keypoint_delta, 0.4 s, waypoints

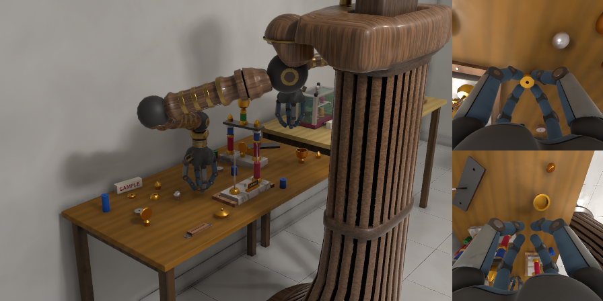R 293 796 2426, 0 100 0, 9 0 -100, 25, tips 0 -22 179, 22 0 179, 0 22 179, -22 0 179. L -113 951 2073, -1 100 0, -96 0 -29, 30, tips 0 24 179, 26 0 178, 0 -25 178, -24 0 179. Base. Camera 1713, 0 36 93, 100 1 0

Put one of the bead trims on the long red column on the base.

R500500500500500505501500496t500500500i500500500m500501500r500500500 L546419513513500512487500489t500497499i496501499m500505498r504500498 B500500500
